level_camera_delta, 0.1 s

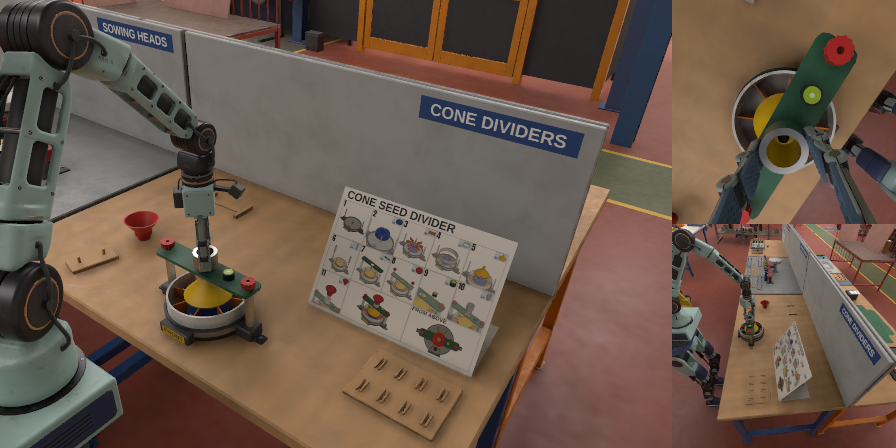R -257 696 1002, 1 100 0, 19 0 -98, 53. Base. Camera 1714, 3 52 86, 100 -5 0

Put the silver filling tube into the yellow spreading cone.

R500509500500500500490 B500500500
